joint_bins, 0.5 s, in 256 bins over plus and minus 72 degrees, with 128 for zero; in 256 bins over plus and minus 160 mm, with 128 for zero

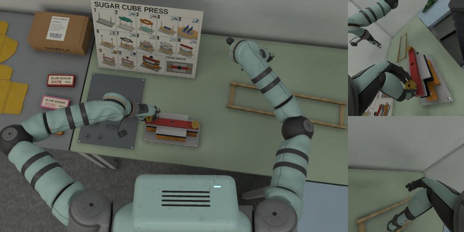R joints 69 37 -43 75 152 143 -142, 615 -255 199, 0 0 -100, 44 -90 0, 81, tips 12 -11 103, 20 89 104, 6 90 105. L joints 67 70 -70 124 94 -51 12, 404 125 155, 0 0 -100, -35 94 0, 20, tips 13 -21 104, 20 -54 105, 5 -55 105. Torso joints 263. Base. Camera 83 21 1234, 29 1 -96, 4 -100 0

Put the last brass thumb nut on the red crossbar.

128 128 128 128 128 128 128 255 128 128 128 128 128 128 128 128 128 127 127 128 127 126 129 128 17 127 127 128 128 128 128 129 127 128 128 128 128 128
